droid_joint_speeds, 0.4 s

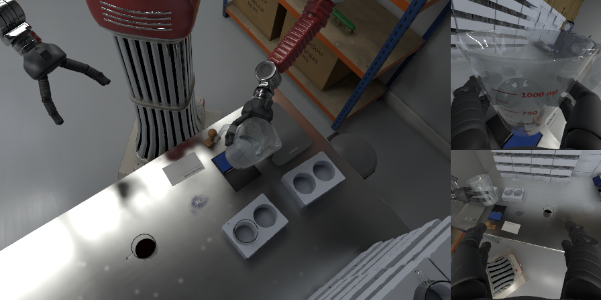R joints 49 41 -38 135 69 -78 106, 425 -50 371, 35 66 -66, 86 -51 -5, 126, tips 18 -74 147, 18 74 147, -18 74 147, -18 -74 147. L joints -54 60 10 130 -60 -24 -144, 385 382 184, 96 -12 -27, -5 -96 27, 111, tips 18 59 147, 18 -68 148, -18 -62 147, -18 57 147. Torso joints 507. Camera 863 338 1098, -45 -2 -89, -15 99 5

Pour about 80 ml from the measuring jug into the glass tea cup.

[0.00, 0.00, 0.00, 0.00, 0.00, 0.00, 0.00, 0.00, 0.000, 0.000, 0.000, 0.000, 0.000, 0.000, 0.000, 0.000, 0.000, 0.000, 0.000, 0.000, 0.57, -0.15, -0.03, -0.29, -0.42, 1.08, 0.33, 0.24, 0.000, 0.000, 0.000, 0.000, 0.000, 0.000, 0.000, 0.000, 0.000, 0.000, 0.000, 0.000, 0.000]
